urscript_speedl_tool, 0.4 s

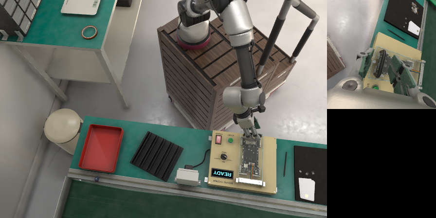R 299 1200 418, 43 86 -28, -16 -24 -96, 50. Camera 1319, -8 91 41, 100 8 0

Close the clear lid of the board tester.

speedl(in_tool([-0.001, 0.000, -0.054, 0.00, 0.00, 0.00]), a=5)
rq_move(142)
